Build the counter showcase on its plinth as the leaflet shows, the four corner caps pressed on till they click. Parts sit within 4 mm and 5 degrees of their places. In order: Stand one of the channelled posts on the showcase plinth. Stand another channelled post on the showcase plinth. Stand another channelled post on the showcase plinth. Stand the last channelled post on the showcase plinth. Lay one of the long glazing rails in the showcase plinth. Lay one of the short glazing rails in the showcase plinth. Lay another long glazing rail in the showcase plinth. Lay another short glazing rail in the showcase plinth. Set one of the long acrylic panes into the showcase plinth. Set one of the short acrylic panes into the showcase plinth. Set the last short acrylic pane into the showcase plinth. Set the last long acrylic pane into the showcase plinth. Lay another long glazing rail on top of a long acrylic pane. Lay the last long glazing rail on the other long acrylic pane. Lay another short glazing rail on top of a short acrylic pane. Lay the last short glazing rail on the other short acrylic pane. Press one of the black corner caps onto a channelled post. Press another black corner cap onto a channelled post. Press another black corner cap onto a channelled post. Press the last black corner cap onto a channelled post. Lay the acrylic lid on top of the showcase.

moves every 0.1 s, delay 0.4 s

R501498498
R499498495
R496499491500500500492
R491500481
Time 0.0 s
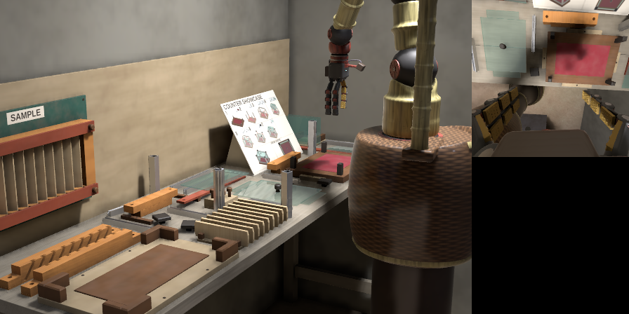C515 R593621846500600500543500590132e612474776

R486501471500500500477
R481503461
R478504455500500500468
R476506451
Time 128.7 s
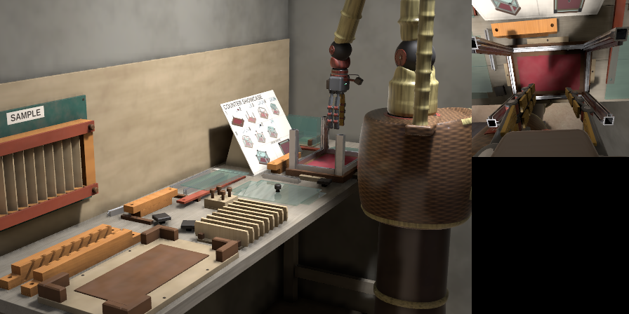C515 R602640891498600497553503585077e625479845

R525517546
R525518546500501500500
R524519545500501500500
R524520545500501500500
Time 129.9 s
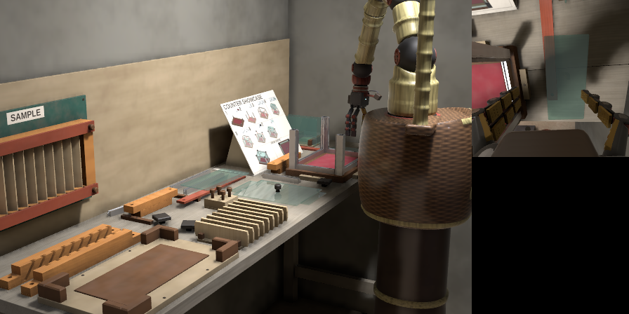C515 R633667949495599491555511583128e640514887

hold
hold
hold
hold
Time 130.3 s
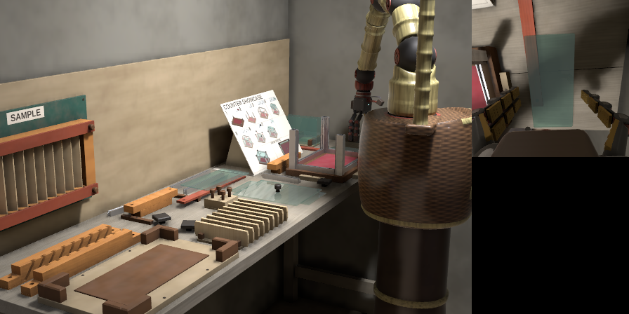C515 R635671953495600492555510583128e642520891

R500499498
hold
hold
hold
R500498498
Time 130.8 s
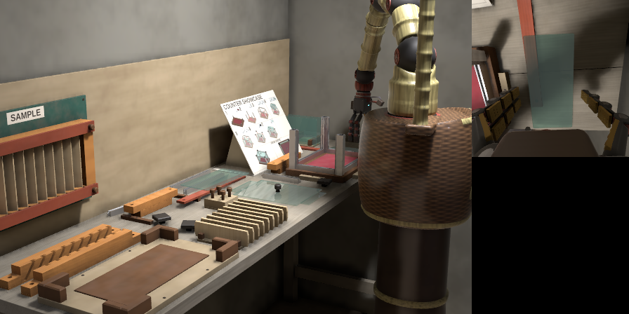C515 R635671953495600492555509583128e642520891

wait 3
R500505498502500499500
R500513497503500497500
R499518496503500497500
R499517498
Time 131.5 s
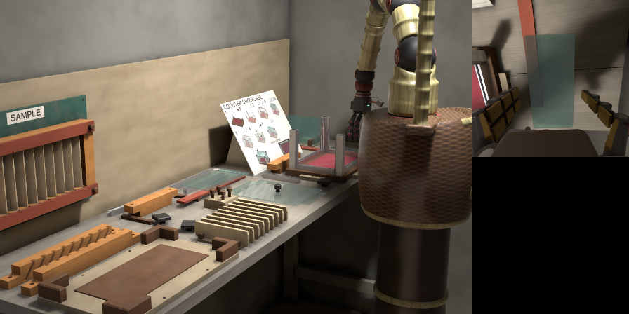C515 R635671953495600492555509583128e642520891

R500516498
R501515498501500500500
R501512499
R501508499
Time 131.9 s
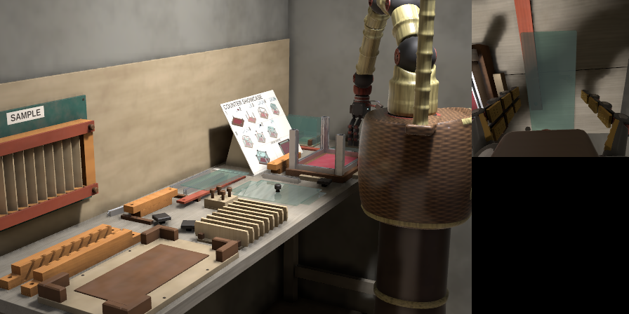C515 R634677952498600495555505583128e640524892

R501504499
hold
hold
R500497499500500500460
